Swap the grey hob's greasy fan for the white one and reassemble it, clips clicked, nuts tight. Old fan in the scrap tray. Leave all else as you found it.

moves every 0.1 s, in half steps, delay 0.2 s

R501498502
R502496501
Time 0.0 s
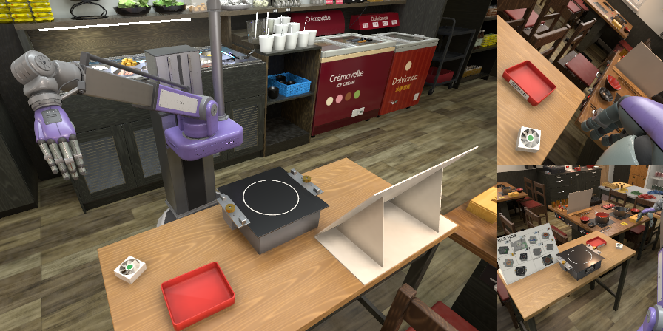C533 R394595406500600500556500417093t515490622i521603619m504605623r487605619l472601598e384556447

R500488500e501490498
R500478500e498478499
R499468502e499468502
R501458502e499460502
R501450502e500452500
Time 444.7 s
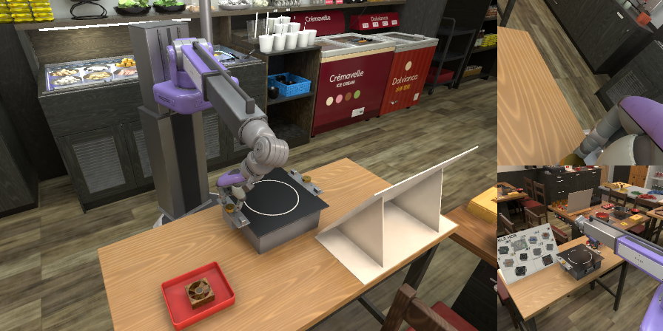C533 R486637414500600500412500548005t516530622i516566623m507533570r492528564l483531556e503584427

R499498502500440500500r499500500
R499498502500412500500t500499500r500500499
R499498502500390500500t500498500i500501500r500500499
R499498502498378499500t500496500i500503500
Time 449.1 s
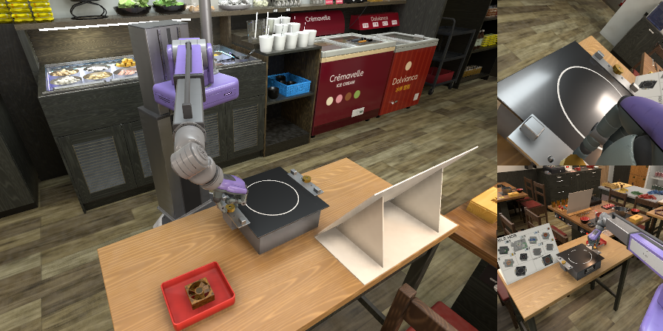C533 R486637413499600500587500549006t515528622i515565622m506534581r491530574l483531564e462584419

R499498502498618499500m500499496r500499496
R499498502498618499500m500499496r500499496l500500498
R499496502498616499500m500499496r500499496l500501498
R500496504497616501500
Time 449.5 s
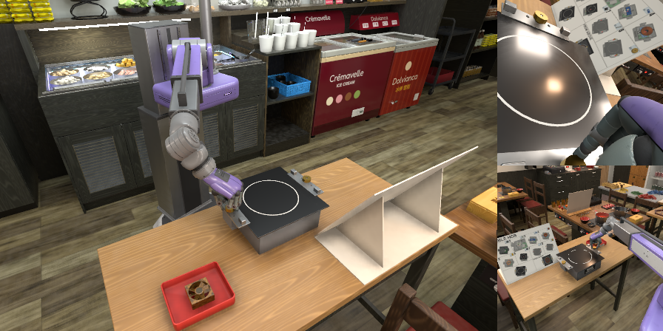C533 R486637413499600501596501473005t515528622i515565623m507532576r492529569l484530560e455584439

R500498504497616501500m500500497r500500496l500501499
R500498504497616501500
R501498503497614501500
R501498503499616502500m500501498r500501497l501500500
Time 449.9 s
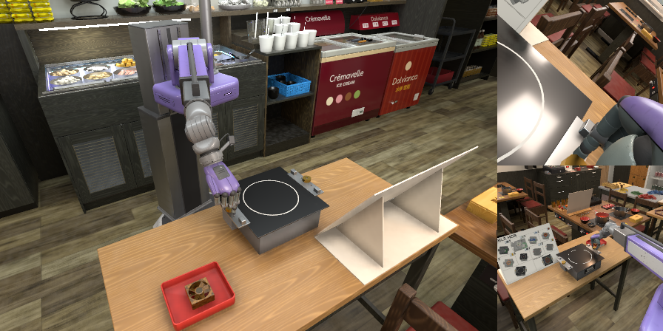C533 R486637414500600501550501413005t514529621i515566623m507532572r492528566l483531557e462583458

R501496503498618504500
R502496501498618504500
R502496501498616504500t503510497m500500499
R502496501499616502500
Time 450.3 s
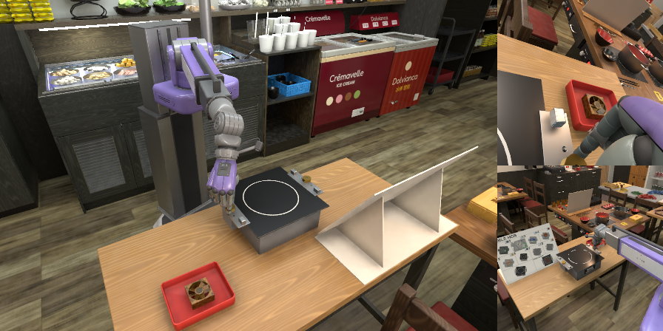C533 R486637414501600501466501406005t515530621i515566623m507533570r492529564l483531556e482583464

R502496501501618503500
R502496501501618503500
R502496501501616503500
R502496501502616501500
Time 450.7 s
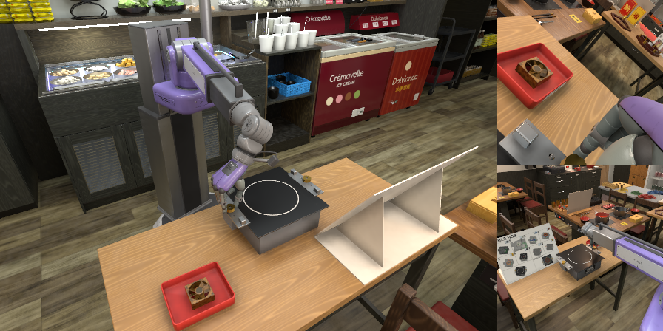C533 R486637414502600500415501448005t515529621i515566623m507533570r492529564l483531556e494584456

R502496501504614502500
R501496498504600502500
R501496498504580502500
R500496500503548499500
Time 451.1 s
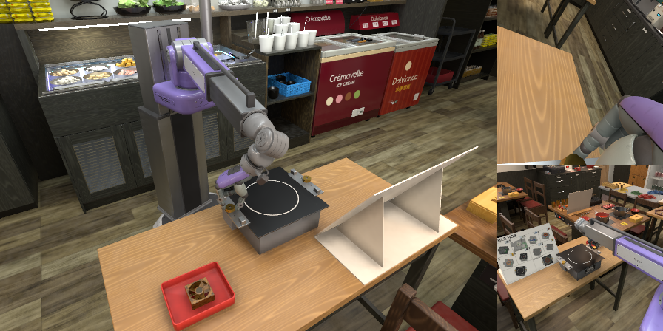C533 R486637414500600499402501521005t516529621i515566623m507533570r492529564l483531556e503584438

hold
hold
hold
R500496500500494500500t501505499i501493499r500500499
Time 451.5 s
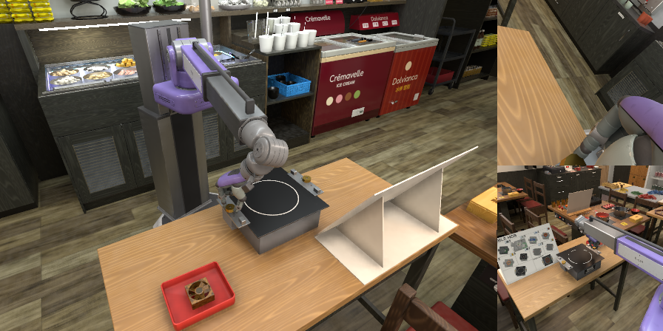C533 R486637414500600500412500548005t516529621i515566623m507533570r492529564l483531556e502584427

R500498500500486500500t499500500i500499500r500500501l501500500
R500498500500464500500t500499500i500501500r499500500l499500500
R500498500500440500500r500500499l499500500
R499498502500410500500t500499500r500500499l500500501
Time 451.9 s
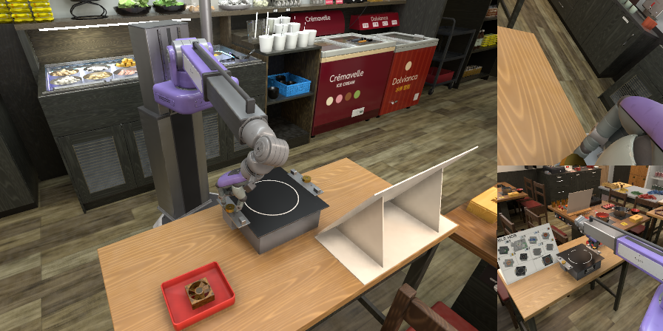C533 R486637413500600500408500538007t515529622i515568623m507533570r492529565l483531556e503584429

R499498502500388500500t500498500i500501500l501500500
R498498504497378501500t500495500i500503500
R500498504497374501500i500504500
R500496504498376499500t500496500i500503500m500500504r500500503l500500502
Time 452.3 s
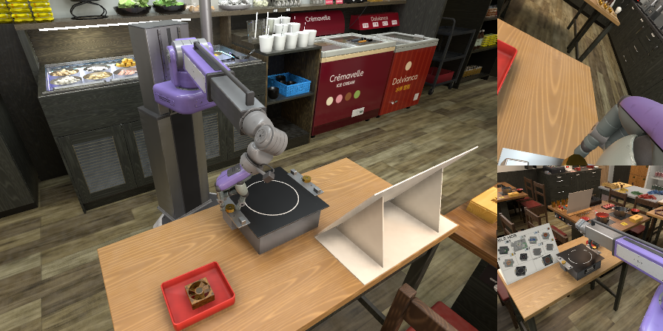C533 R486637413500600501404501472010t515526622i515569623m507533570r492529565l483531556e501584447

R499496502498374499500m500501507l500500508
R497498501496374498500m499502512r499501509l500499509
R497498501496374498500i500501500m499502507l500501509
R497496501496378498500m500502506l500501504
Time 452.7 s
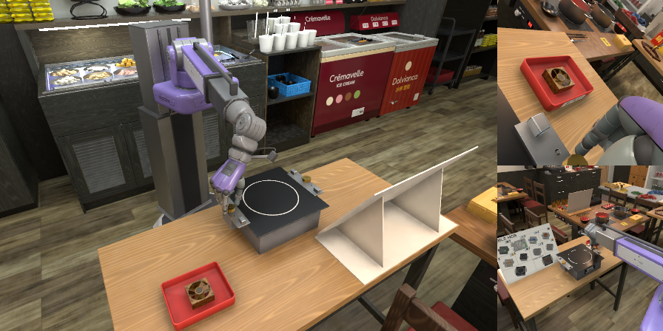C533 R487637414500600501456501410015t515523622i515573623m507533577r492529570l483530562e486584463

R497496501496384498500m500501503r500501503l500501502
R496498500499384497500m500501503r500501503l500501502
R496498500499384497500m500501503
R498498499500380496500m500501503r500501502l500501504
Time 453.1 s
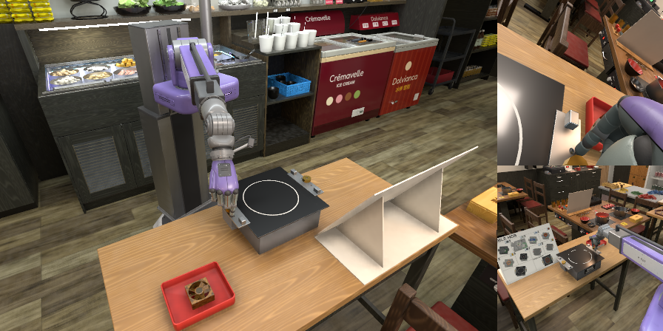C533 R486637414499600501533501406017t515522622i515574623m507535583r492530576l482531566e468584463

R500498500500376496500
R500496500502376496500m500501502
R498496499501374498500
R498496499501374498500
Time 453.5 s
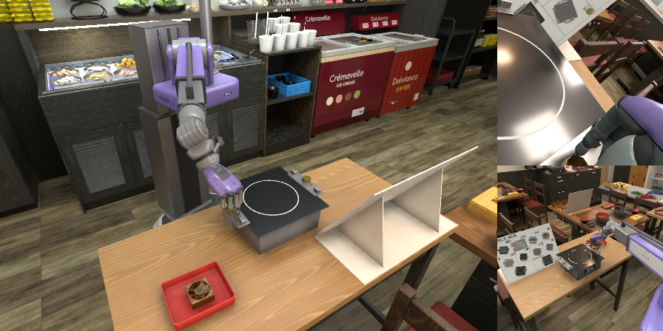C533 R486637414499600500586501449017t515522622i515574623m507536586r491531578l482532570e458584452

R498498499502374496500
R500498500503374499500
R500498500504374500500
R500496500504386502500
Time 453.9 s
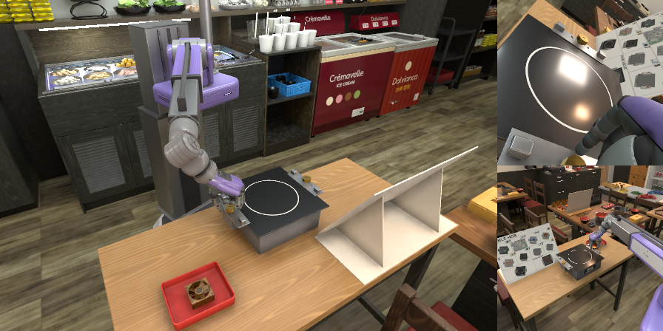C533 R486637414500600498596500529018t515522622i515574623m507537587r492531578l482532570e457584430

R500496500504406502500
R502496501502440501500
R499498502502472501500
R499498502502492501500
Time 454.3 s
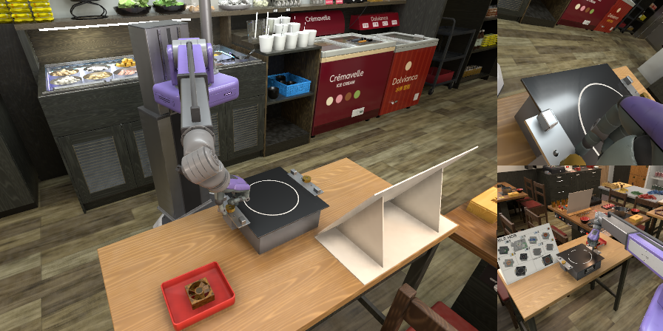C533 R486637414500600499554501584018t515522622i515574623m507537587r492531578l482532570e468584414

R499498502
hold
Rt500502500i500497500
R499498502500502500500t500504500i500495500
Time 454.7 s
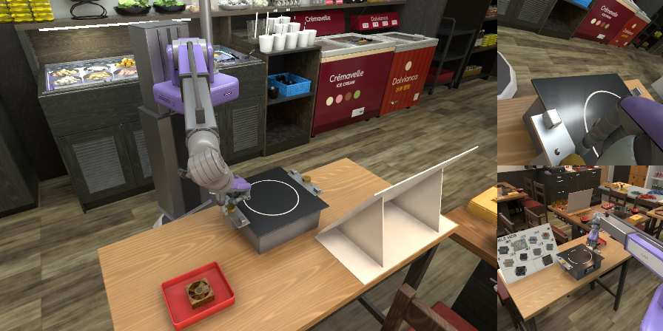C533 R486637413500600500548500588018t515522622i515574623m507537587r492531578l482532570e471584412

Ri500495500
R499498502500504500500t499504500i500494499
R499498502500504500500t499503500i500494499
R499498502500504500500t500503500
R499498502500504500500t501500500i500502500
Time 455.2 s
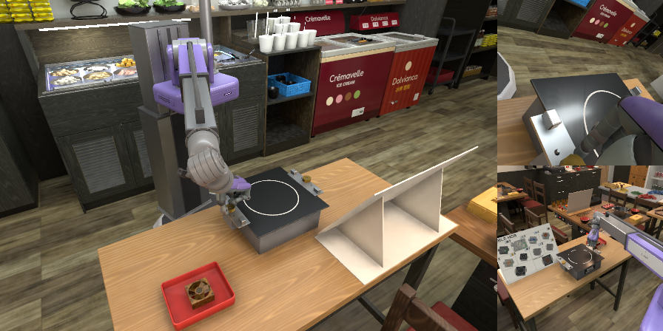C533 R486637414500600500549500587010t515527622i515567623m507537587r492531578l482532570e471584412

R499498502500506500500t501509498i501493499m500499498r500499497l500500499
R499498502500512500500t502518494i503483496m500498496r500499496l501499496
R499498502500526500500t503523492i504478494m500498496r500499496
R499498502500548500500i503479494m500498496r500499496l502499496
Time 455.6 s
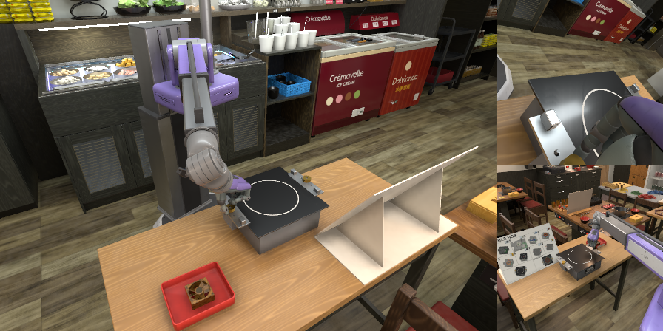C533 R486637414500600500551500586009t515528622i515567622m507537586r492531578l482532570e470584413

R499498502498580499500t503522492i502478494m500498496r500499496l501499496
R499498502498608499500t504522491m500498496r500499496
R499498502499622497500m500499496r500499496l501499496
R499498502499626497500m500499496r500499496l501500496
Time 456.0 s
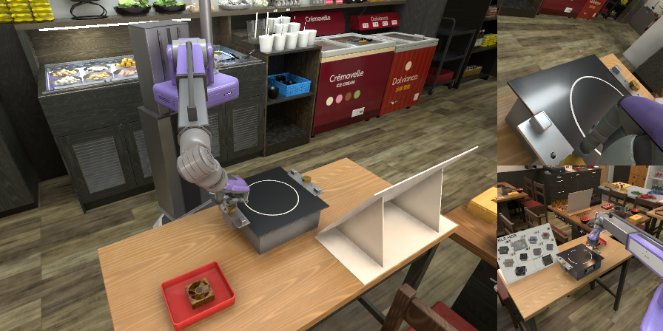C533 R486637413499600500580501559005t515529622i515565623m507534581r492530573l483531563e461584421

R498498504498626499500m500499496r500499496
R498498504498626499500m500499496r500499496
R501498503498626499500m500499496r500500496l500501498
R501498503498626499500
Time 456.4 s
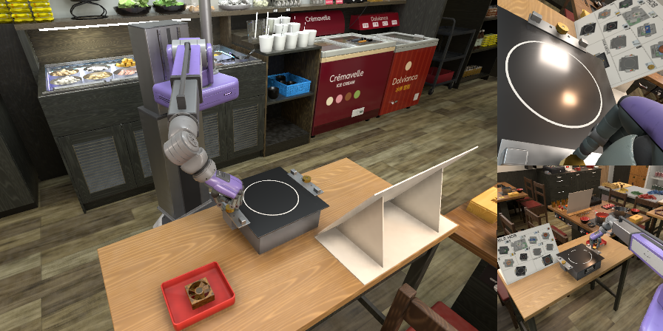C533 R486637413500600501600501491004t515529621i515565623m507532576r492529569l484530559e455584437

R501498503497622501500m500500497r500500497
R501498503497618501500r500500497
R501498503497618501500
R501498503499616502500m500501498
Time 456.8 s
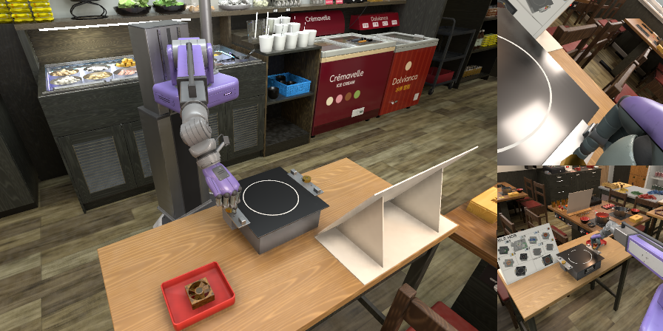C533 R486637413500600501552501415004t514530621i515565623m507532572r492528566l484531557e465584460

R501498503498616504500
R502498501498618504500
R502496501498602504500
R499496502498582504500t508521492r500500498
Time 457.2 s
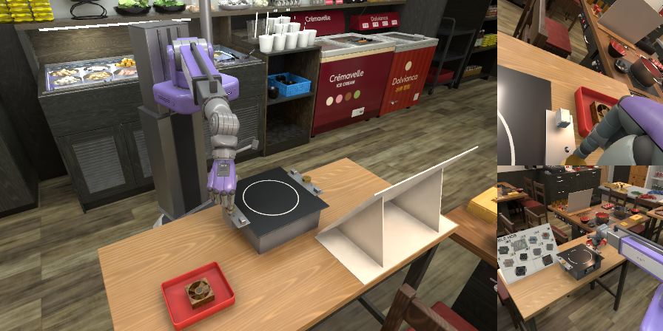C533 R486637414501600501488501401004t513530621i515565623m507533570r492529565l483531556e477583465

R499498502501566503500
R499496502501560503500
R502496501502548501500
R503496499500534500500t512521492
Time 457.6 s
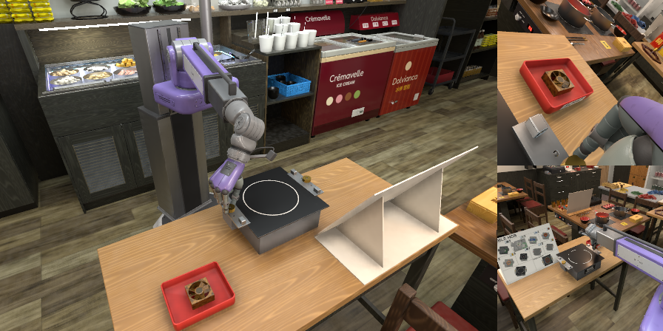C533 R486637414501600500435500424004t510530621i515565623m507533570r492528565l483531556e490584460

R503496499500524500500
R499498502500494500500t514521492
hold
hold
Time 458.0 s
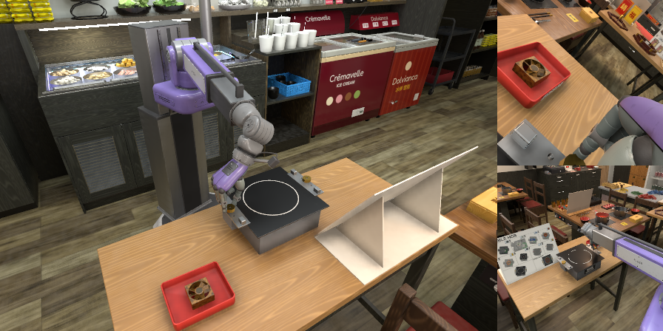C533 R486637414501600499418500443003t509530621i515565623m507533570r492528565l483531556e495584456

hold
Rt513522492i503479494
R500498500
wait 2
Rt514522491i503480494
Rt511517494i502485496
Rt504506499i501495499r500500499
Rt499500500i500501500r500500501l501500500
Rt500499500r499500500l500500499
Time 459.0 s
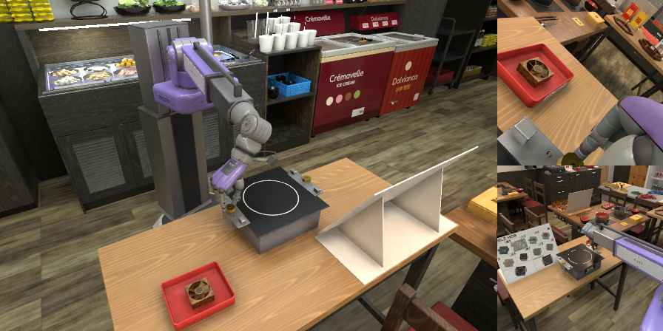C533 R485637414501600500422500437004t512530621i515565622m507533570r492528565l483531556e494584457

Rr500500499l499500500
Rt502499500i499500500r500500499l500500501
Rt501497500i499502500l500500501
Rt502493500i500506500m500500504r500500503l500499504
Rt503494500i500506500m500501506r500499505l500500506
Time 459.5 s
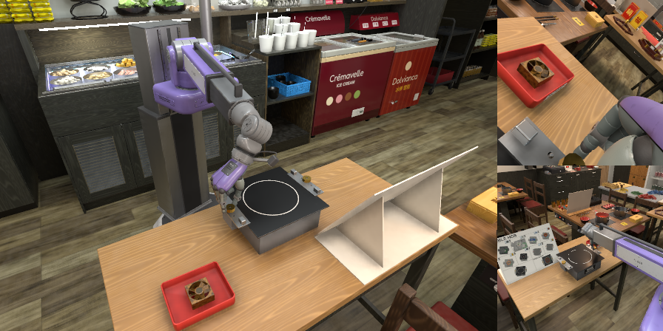C533 R486637414501600500422500438007t510528621i515567623m507533570r492528565l483531556e494584457

Ri500504500m500502511r499502509l500501509
R499496502t502499500m500501506l500500505
R500480500m500500507r499501504l500500506
R497458501500496500500m499501506r500501503l500500505
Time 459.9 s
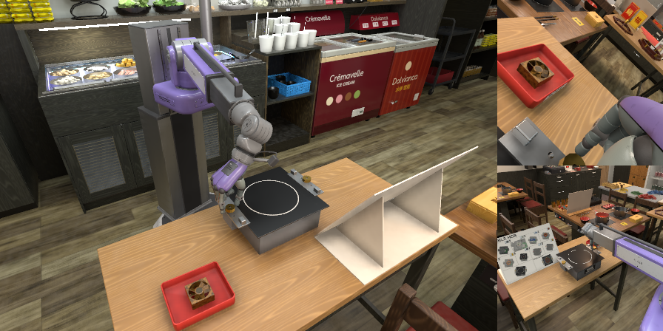C533 R486637414501600500422500438017t514522621i515573623m507534578r492529572l483531563e494584457

R479436510500478500500r500501503
R459424522500456500500
R441420530500438500500m500501502r500501501l500501502
R432422535500426500500m500502502
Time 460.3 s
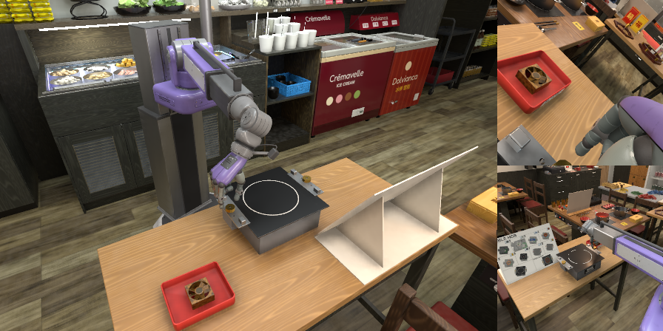C533 R485630414501600500425500434017t514521621i515573623m506535585r491531577l482531568e492578458

R427426536500422500500
R429426537500420500500l500501501
R429426537500420500500l500501501
R427426536498420499500
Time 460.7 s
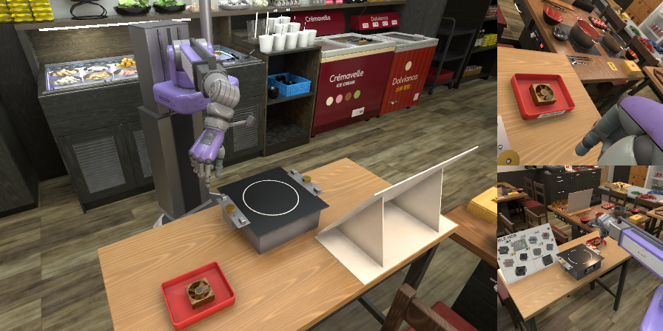C533 R473615420500600501462501407018t514522621i515573623m506536587r491532578l482532570e472566471

R428426535498420499500
R431428534500422500500
R441440530500434500500
R454452523500448500500
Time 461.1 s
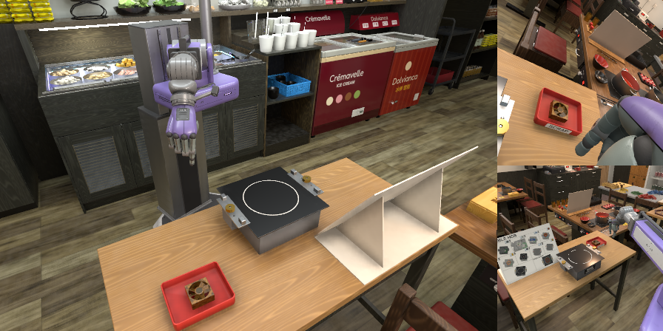C533 R459601427500600500515500401018t514522621i515573623m506537587r491532578l482532570e448555479

R473474513502468501500
R488488505
R499500502
hold
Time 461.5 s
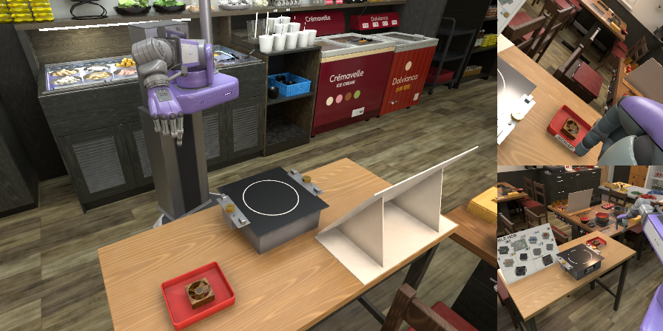C533 R450591432500600499549499413018t514522621i515573623m506537587r491532578l482532570e434547480

hold
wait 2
R500502500
hold
hold
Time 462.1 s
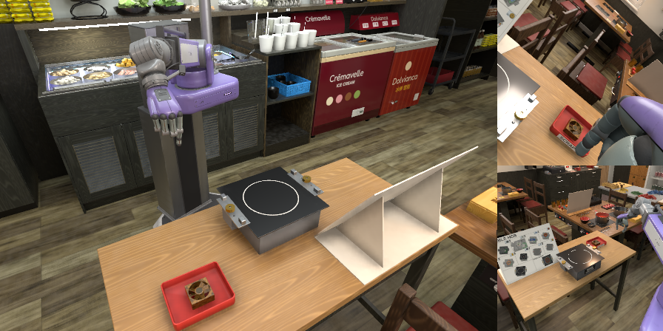C533 R450591432499600500550500414018t514522621i515573623m506537587r491532578l482532570e434547479

hold
hold
hold
hold
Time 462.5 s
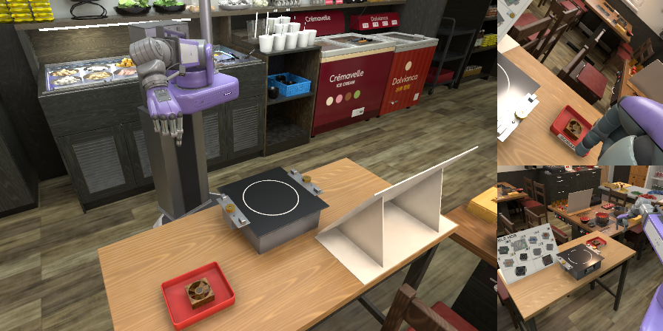C533 R450592432499600500550500413018t514522621i515573623m506537587r491532578l482532570e434547479

hold
hold
hold
hold
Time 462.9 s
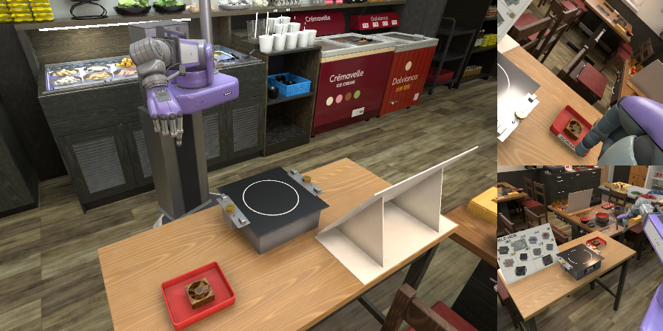C533 R450592432499600500550500413018t514522621i515573623m506537587r491532578l482532570e434547479

done
